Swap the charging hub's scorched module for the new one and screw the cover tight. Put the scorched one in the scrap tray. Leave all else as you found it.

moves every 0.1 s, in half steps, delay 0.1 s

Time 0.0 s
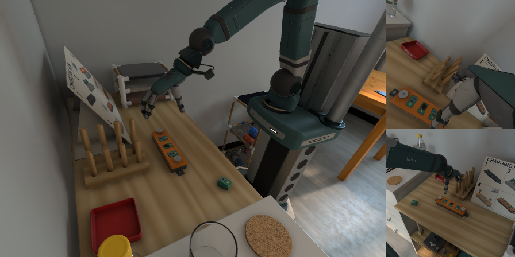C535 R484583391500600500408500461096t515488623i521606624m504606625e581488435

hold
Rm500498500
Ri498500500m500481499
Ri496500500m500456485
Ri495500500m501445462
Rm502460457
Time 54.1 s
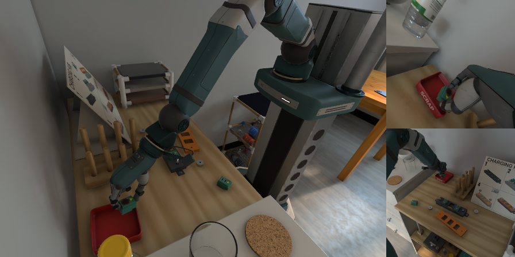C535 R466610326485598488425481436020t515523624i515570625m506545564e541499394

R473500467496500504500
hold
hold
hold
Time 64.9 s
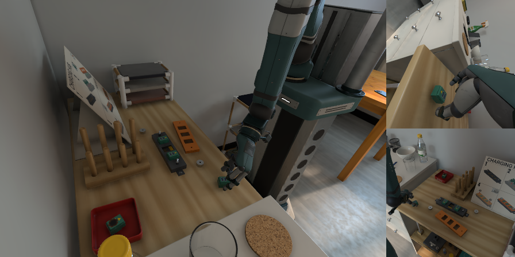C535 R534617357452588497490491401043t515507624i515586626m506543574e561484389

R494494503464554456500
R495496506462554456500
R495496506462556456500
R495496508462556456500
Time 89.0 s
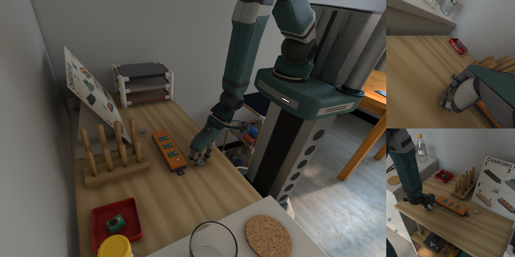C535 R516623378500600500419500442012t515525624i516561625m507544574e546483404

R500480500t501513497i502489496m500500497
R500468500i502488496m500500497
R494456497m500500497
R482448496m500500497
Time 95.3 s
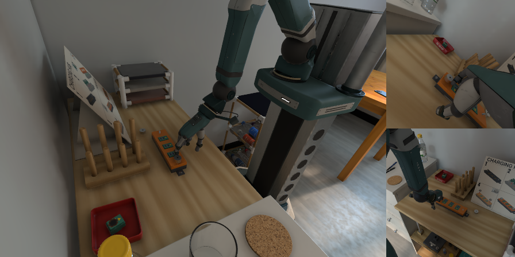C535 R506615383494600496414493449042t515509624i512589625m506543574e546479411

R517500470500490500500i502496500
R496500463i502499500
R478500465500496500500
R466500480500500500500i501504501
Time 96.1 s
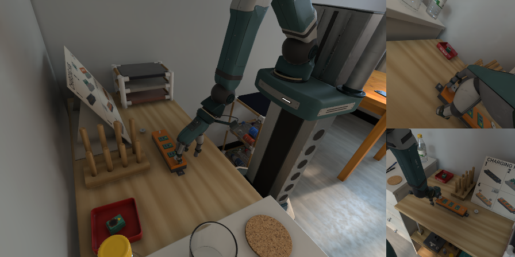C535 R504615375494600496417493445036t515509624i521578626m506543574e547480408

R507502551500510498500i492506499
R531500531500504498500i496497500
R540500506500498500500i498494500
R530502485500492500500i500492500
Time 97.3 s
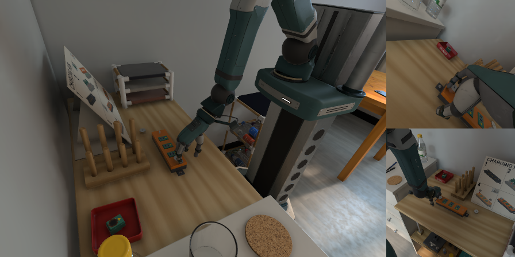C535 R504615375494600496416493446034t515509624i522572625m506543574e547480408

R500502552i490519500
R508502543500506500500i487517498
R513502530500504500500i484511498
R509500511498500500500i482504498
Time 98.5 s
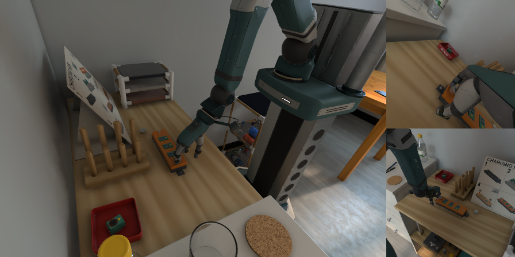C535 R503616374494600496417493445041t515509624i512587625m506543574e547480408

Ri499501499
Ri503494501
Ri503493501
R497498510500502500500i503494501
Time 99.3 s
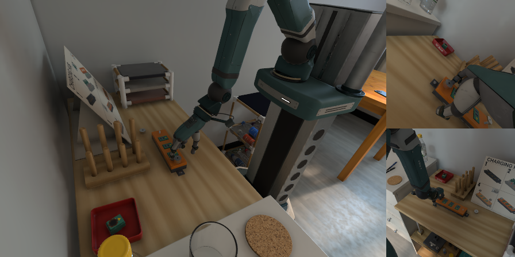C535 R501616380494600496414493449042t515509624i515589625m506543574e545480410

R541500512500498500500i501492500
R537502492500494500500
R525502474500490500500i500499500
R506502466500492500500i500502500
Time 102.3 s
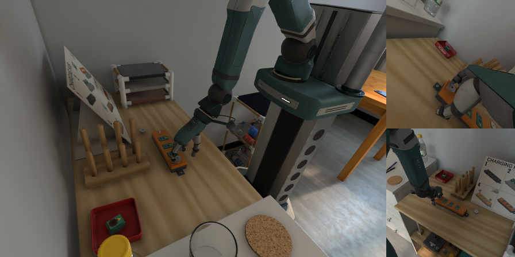C535 R502616376494600496416493446041t515509624i515587625m506543574e546480409

hold
R500500504i500494500
R496500516500504500500
R495500530500508500500i500494500
R508500539500508500500i500493500
R524500537
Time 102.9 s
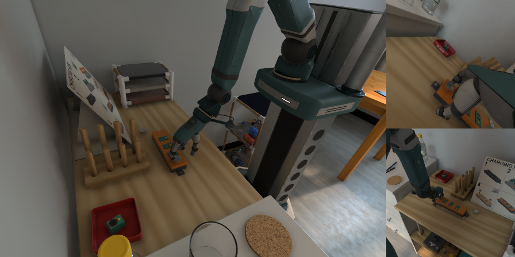C535 R501616378494600496415493448041t515509624i515587625m506543574e545480410

R536500520500500500500i500492500
R540500502500496500500
R530500483500492500500i500501500
R517500470500490500500i500504500
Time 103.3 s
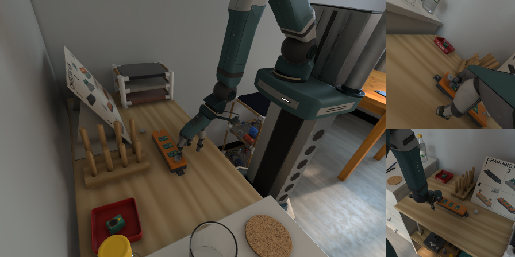C535 R507616382494600496415493448038t515509624i515579625m506543574e546479411

R496500463i500504500
R479500468500496500500i500503500
R464500480500500500500
R458500494500504500500i500509500
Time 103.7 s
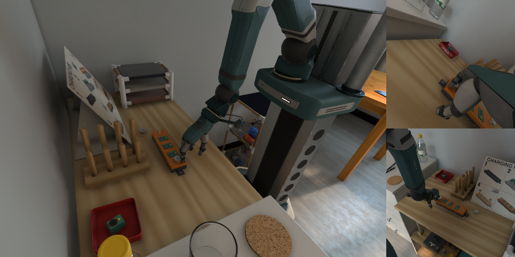C535 R507616377494600496417493444036t515509624i516577625m506543574e547479408

R468500503i498512500
Ri496514500
R491500511i496508500
Ri497503500
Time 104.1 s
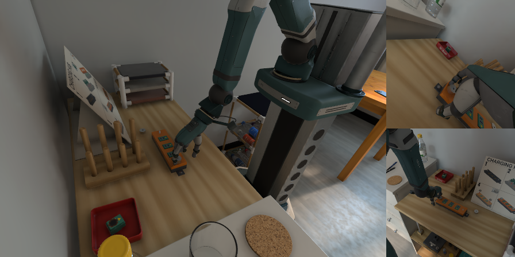C535 R502616375494600496417493445041t515509624i516587625m506543574e546480408

R498500504500502500500i500497500
R494500515500504500500i501495500
R495500530500508500500i501495500
R506500537
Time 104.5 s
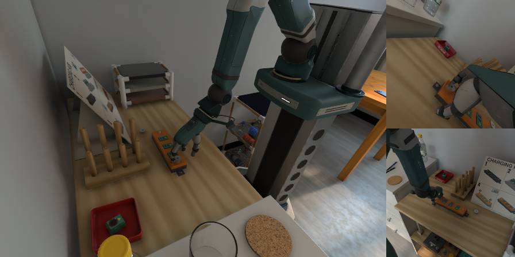C535 R501616377494600496416493447042t515509624i515588625m506543574e546480409

R522500535500504500500i501495500
R534500520500500500500i501494500
R540500502500496500500
R530500481500492500500
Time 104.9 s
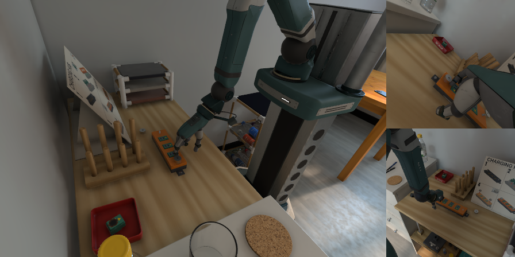C535 R505616383494600496414493449040t515509624i515584625m506543574e546479411

R515500469500490500500i500501500
R496500463
R479500468500496500500i500502500
R466500480500500500500i500505501
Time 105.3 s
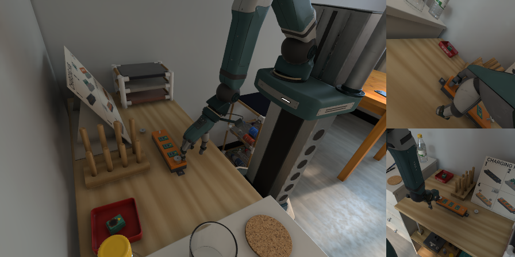C535 R508616378494600496417493445038t515509624i515580625m506543574e547479408

R458502494500504500500i499510501
R468502503i497512500
Ri496511499
R493500507i496504499
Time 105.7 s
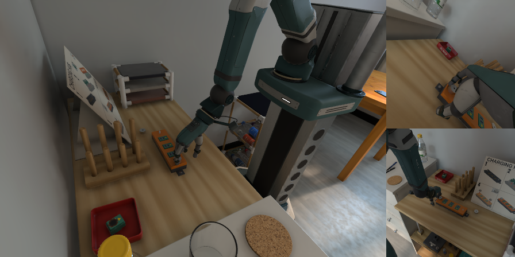C535 R503616375494600496417493445040t515509624i517585626m506543574e546480408

Ri499500500
R498500504500502500500i500496500
R494500517500504500500i501496500
R495498530500508500500i501496500
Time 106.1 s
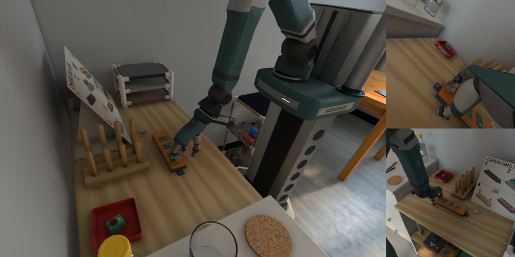C535 R502616376494600496416493446042t515509624i514588625m506543574e546480408

R506500537
R522500535500504500500i501494501
R534500520500500500500i501494501
R540500502500496500500
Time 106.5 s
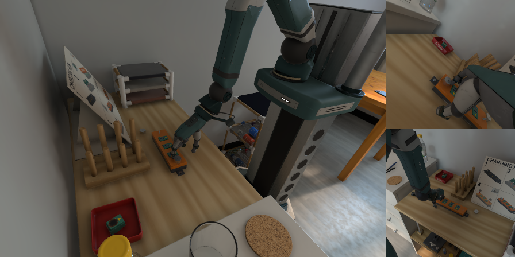C535 R503616382494600496414493449042t515509624i515588625m506543574e545479411

R532500483500492500500i500497500
R517500470500490500500i500501500
R496500463i500502500
R477500467500496498500
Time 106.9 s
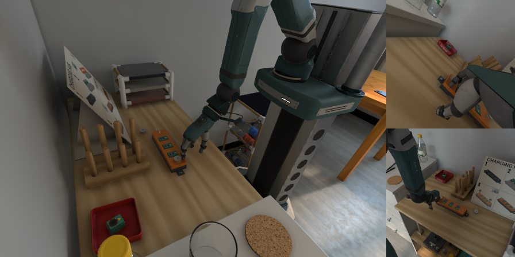C535 R509616380494600496416492446038t515509624i515582626m506543574e547479409

R466500480500500500500i500504500
R460502494500504500500i499509500
R468502503i497511499
Ri497514499
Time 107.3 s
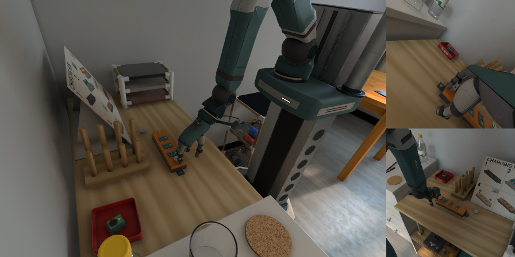C535 R505616375494600496417493444035t515509624i519575626m506543574e547480408

R487500511i496514499
Ri496508499
R498498504i498499500
Ri500495501
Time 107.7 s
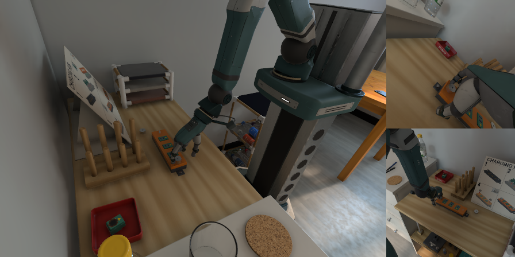C535 R502616376494600496416493446043t515509624i515590625m506543574e546480408

Ri501494501
R500500500
Ri501496500
Ri500496500
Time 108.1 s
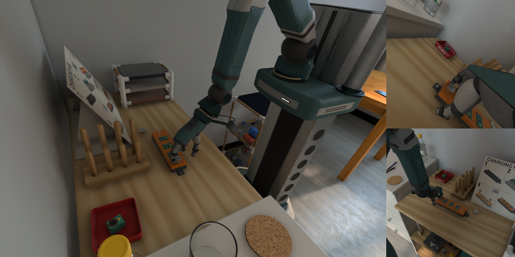C535 R502616375494600496416493446041t515509624i515587625m506543574e546480409

Ri500496500
Ri500496500
R499500510500502500500i500495500
R495500524500506500500
R500500534500508500500i500494500
R516500540
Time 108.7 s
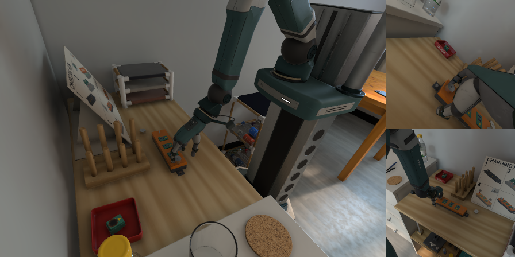C535 R501616377494600496416493447041t515509624i516588625m506543574e546480409

R531498529i500491500
R541500514500498500500
R537500494500494500500i501493500
R523500476500492500500i500502500
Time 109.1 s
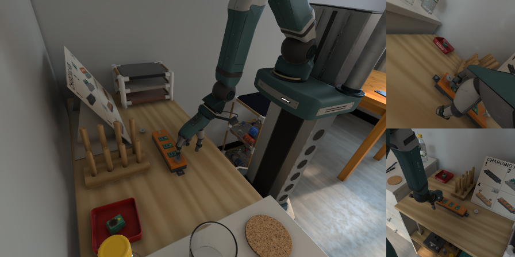C535 R506616383494600496414493449038t515509624i515580625m506543574e546479411

R506500464500492500500i500505500
R486500462500494500500
R473500473
R461500488500502500500i500506500
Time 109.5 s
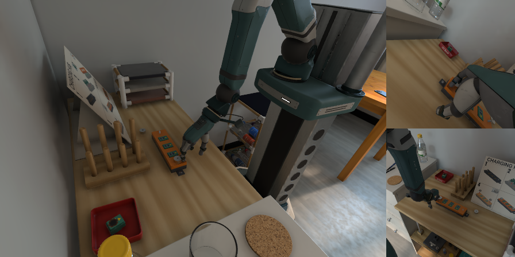C535 R508616377494600496417493444037t515509624i515579625m506543574e547479408

R462500498500506500500i499513501
R472500501i498520501
Ri497527501
R479502504i496532501
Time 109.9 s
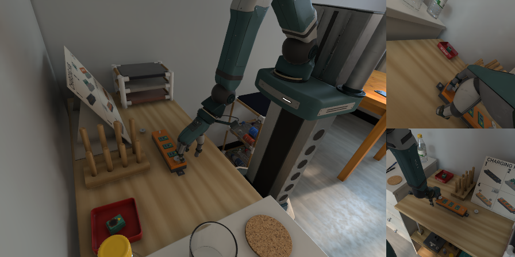C535 R505616375494600496417493445030t515509624i519565624m506543574e547480408

Ri494536499
Ri493539498
Ri492541496
Ri491541494
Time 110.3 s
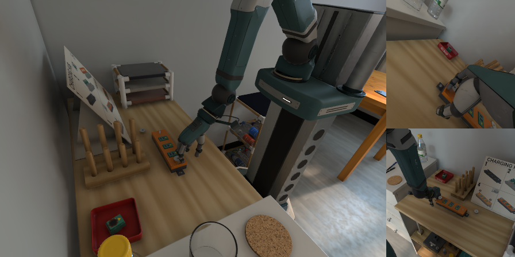C535 R505616375494600496417493445032t515509624i519570625m506543574e547480408

R481502504i490542493
R496500502498500500500i490539492
R502494498i490539491
R506486503500500498500i496511496
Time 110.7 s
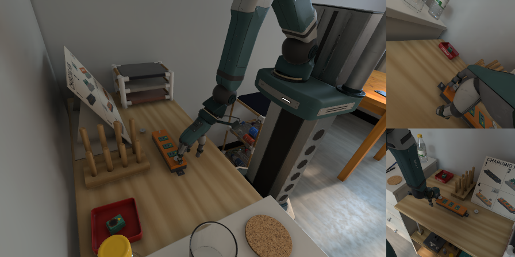C535 R505615375493600496418492444046t515509624i514596625m506543574e547480408

R510472503i504479506
R508462501500498500500i505473507
R493464509497502506500i504480504
R473474529490510517500
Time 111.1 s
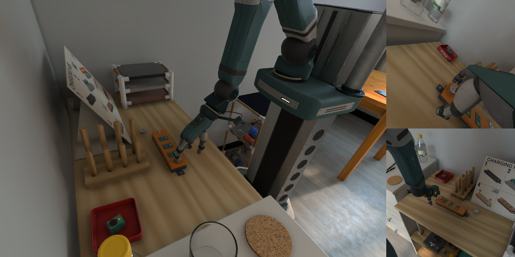C535 R507611375494600496418493444045t515509624i513594625m506543574e551476409

R452484551483518528500
R434488569477522542500
R423488582477526546500i500499500
R418492590482528538500
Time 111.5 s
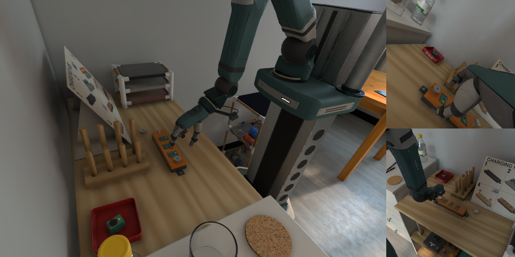C535 R497606383475596487416472454040t515509624i515585625m506543574e546477414

R412498589492528521500
R408504589502526500500
R402510588508524477500
R400516588513524455500
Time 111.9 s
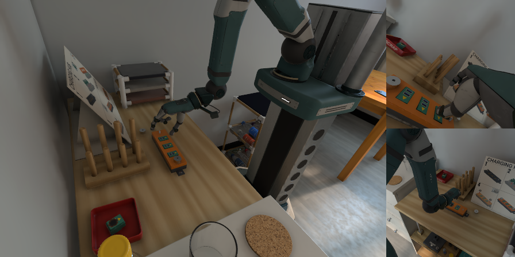C535 R479605399459590486414456472040t515509624i515584625m506543574e537483422

R405522582512522445500
R418530574510518445500
R440536556508512459500
R468540533504506478500
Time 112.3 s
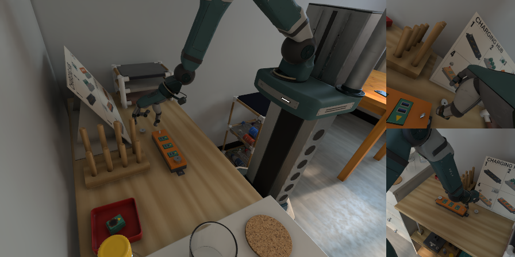C535 R462611415490599498402490484040t515509624i515584625m506543574e534483431

R490534515
R499520506
R500506502500500500500
hold
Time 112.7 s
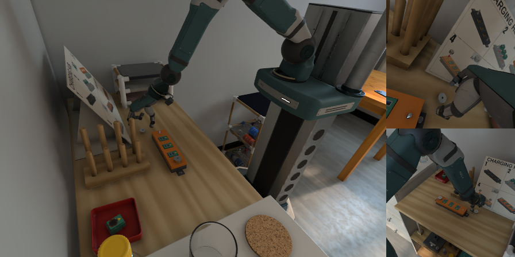C535 R458617419500600500401500486040t515509624i515584625m506543574e530489433

hold
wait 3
R502510500t500504500i500495500
R504518502
R504524502t500504500i500495500
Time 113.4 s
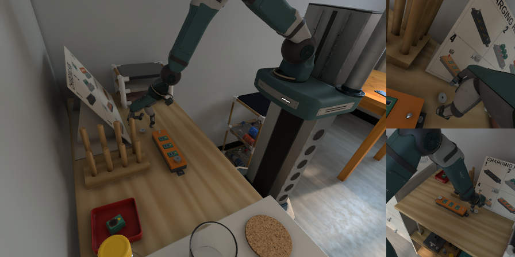C535 R458618419500600500401500486038t515510624i515583625m506543574e530489433

R502522500t500504500i500495500
R500518500i500495500
R500512500t500504500i500495500
R500508500t500504500i500494500
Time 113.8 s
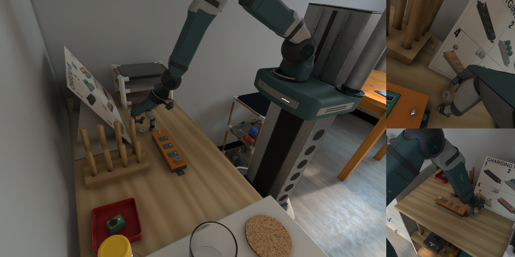C535 R458622419500600500401500486030t515515624i515576626m506543574e528492433

R500502500t500504500i500494500
Rt500504500i500494500
Rt500504500i500494500
Rt500504500i500494500
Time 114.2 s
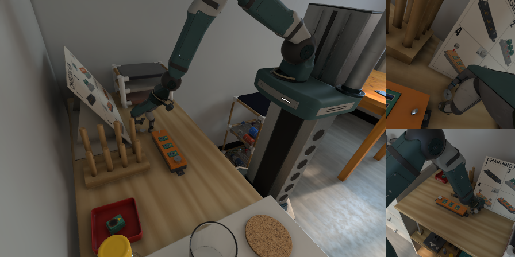C535 R458623419500600500401500486023t515519624i515571626m506543574e527493433

Rt500505500i500493500
R502502500t500505500i500493500
Rt500505500i501493500
Rt500505500i501492500
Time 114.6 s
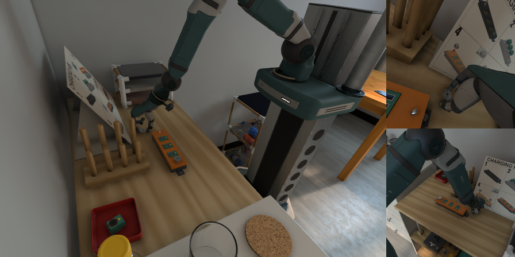C535 R458623419500600500401500486014t515525625i515564626m506543574e527492433

Rt500502500i501495499
Rt500505498i501492497m500500499
Rt501510497i502488495m500500497
Rt501515496i502486495
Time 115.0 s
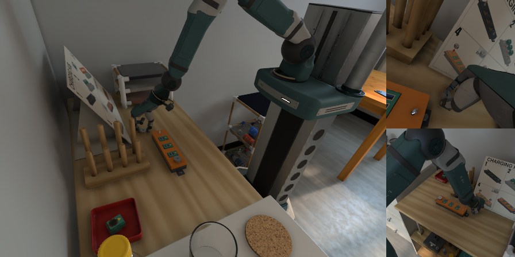C535 R458623419500600500401500486011t515526625i516561626m506543574e527492433

Rm500500497
Rm500500497
Rm500500497
Rm500500497
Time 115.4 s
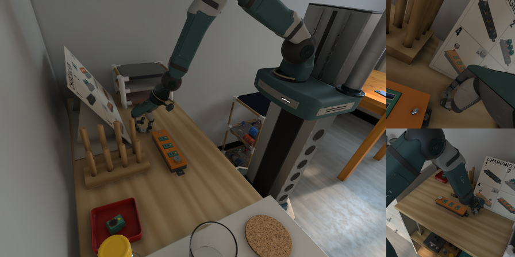C535 R459623419500600500401500486010t516527624i516560625m506543570e527493433

hold
Rm500500497
R500498500
R500494500m500500497
R500482500
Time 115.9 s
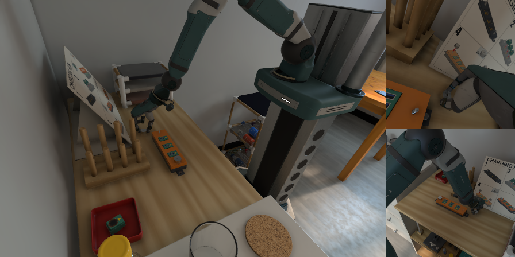C535 R459623419500600500401500486010t516527624i516560626m506544566e527492433

R500468500m500501497
R506456499
R515446494500498500500
R536452480500494500500
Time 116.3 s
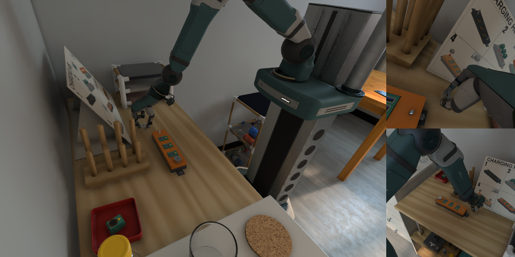C535 R459616419500600500401500486011t516527624i516560626m506545563e530488433

R564468465500490500500
R577484458500488500500
R570490463500490498500
R547498475500492498500
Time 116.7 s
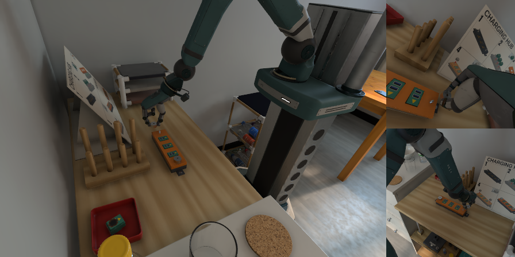C535 R472610413499600500402499480011t516527624i516560626m506545563e538479431

R524510484
R507514493
hold
hold
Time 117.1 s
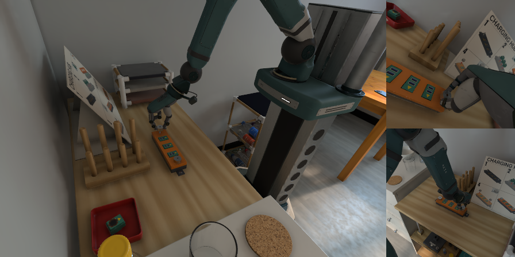C535 R477611410500600500403500477011t516527624i516560626m506545563e539478429

R500500500
hold
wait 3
R498502500
R496506500
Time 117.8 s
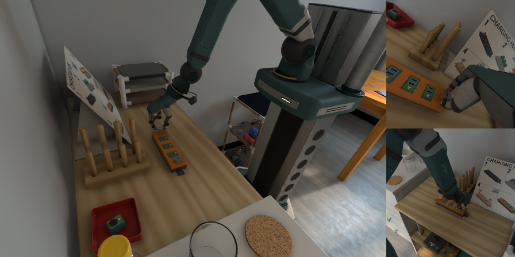C535 R476611410500600500403500477011t516527624i516560626m506545563e539479429

R498508500
R500510500
R500512502
R500512502500500502500
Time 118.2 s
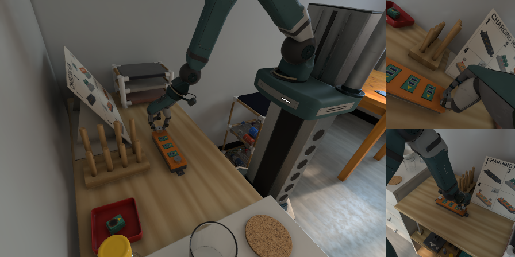C535 R476613410500600500403500477011t516527624i516560626m506545563e538480428

R500508500
hold
hold
hold
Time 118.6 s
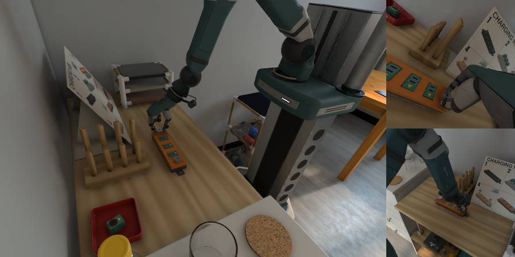C535 R476614410499600500403499477012t516526624i515560626m506545563e537481428

hold
Rt501507498i501494498
Rt500499500i500499500
Rt500498500i500502500
Rt500496500i500504500
Rt500491500i500514500m500500502
Rt500480500i500524500m500497504
Rt500487500i500519500m500499507
Ri500510499m500500506
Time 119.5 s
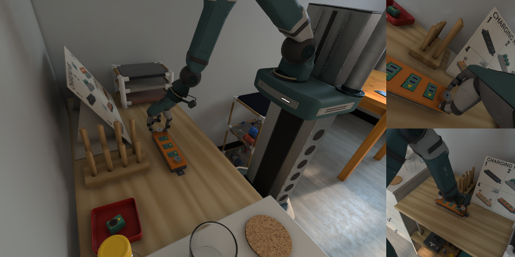C535 R476615410499600500403499477029t515515625i515575626m506544565e537481428

Rm500501506
Rt500501500m500500505
hold
hold
